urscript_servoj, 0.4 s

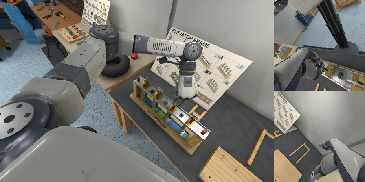R joints 117 89 -67 107 -86 103 -161, 392 -470 556, 0 0 -100, 100 0 0, 96, tips 15 -12 123, 21 106 124, 4 106 125, -13 107 122, -28 104 102. L joints 85 27 -95 84 124 -83 -94, 470 56 228, 0 -1 -100, 84 54 -1, 4, tips 17 -37 124, 24 -58 126, 6 -53 124, -10 -41 57, -21 -41 52. Torso joints 853. Base. Camera 113 41 698, 51 34 -79, 56 -83 0
servoj([2.0467, 1.5491, -1.1692, 1.8654, -1.5069, 1.7949, -2.8181]) # right
rq_move(0) # right
set_thumb([0.015, -0.012, 0.123]) # right
set_index([0.021, 0.106, 0.124]) # right
set_middle([0.004, 0.106, 0.125]) # right
set_ring([-0.013, 0.107, 0.122]) # right
set_little([-0.028, 0.104, 0.102]) # right
servoj([1.4880, 0.4660, -1.6598, 1.4718, 2.1661, -1.4517, -1.6416]) # left
rq_move(244) # left
set_thumb([0.017, -0.037, 0.124]) # left
set_index([0.024, -0.058, 0.126]) # left
set_middle([0.006, -0.053, 0.124]) # left
set_ring([-0.010, -0.041, 0.057]) # left
set_little([-0.021, -0.041, 0.052]) # left
set_torso([0.853])
set_base([0.000, 0.000, 0.0000])

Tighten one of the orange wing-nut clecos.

servoj([2.0459, 1.5494, -1.1702, 1.8634, -1.5069, 1.7928, -2.8201]) # right
servoj([1.4898, 0.4433, -1.6645, 1.4519, 2.1589, -1.4810, -1.6689]) # left
rq_move(193) # left
set_thumb([0.015, -0.028, 0.124]) # left
set_index([0.024, -0.066, 0.126]) # left
set_middle([0.006, -0.065, 0.125]) # left
set_ring([-0.010, -0.040, 0.060]) # left
set_little([-0.021, -0.040, 0.057]) # left
set_base([0.000, 0.000, 0.0001])
